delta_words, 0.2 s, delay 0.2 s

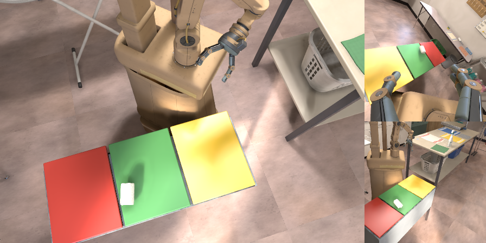R 98 700 418, -55 48 -68, -80 -54 27, 93, tips 0 -54 122, 10 54 123, -10 54 123. Camera 1780, 0 95 33, 100 0 0

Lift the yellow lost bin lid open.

R right 25 down 67 away 8 tipaway 9 ccw 10 tipleft 10 close 10t500505500i500494500m500494500
